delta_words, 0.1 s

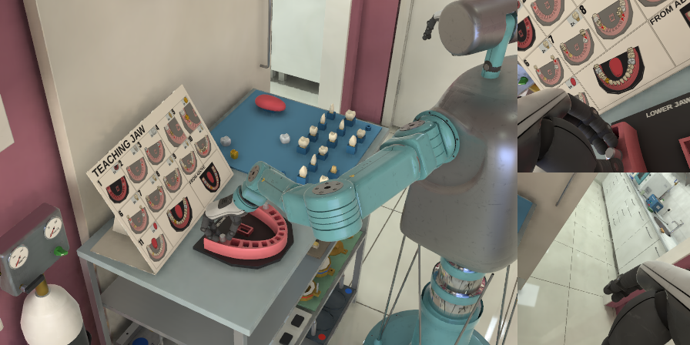R 546 861 1689, 0 100 0, -51 0 86, 96, tips 15 -12 123, 21 106 124, 4 106 125. L -80 1070 1089, 0 100 0, 99 0 -10, 13, tips 15 -32 123, 23 -59 124, 7 -61 125. Base. Camera 1133, 0 63 78, 100 -1 0

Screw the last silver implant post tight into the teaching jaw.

R right 0 L left 1 up 1 ccw 27 open 1t500500500i500498500m500501500
